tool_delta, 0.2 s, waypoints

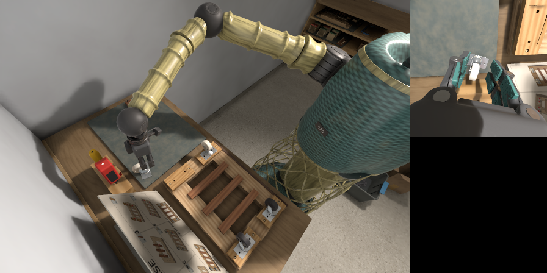R -182 687 363, 0 100 0, 43 0 -90, 46. Base. Camera 1652, 6 81 58, 100 -8 0

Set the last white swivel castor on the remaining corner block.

R500500500500500502500 B500500500
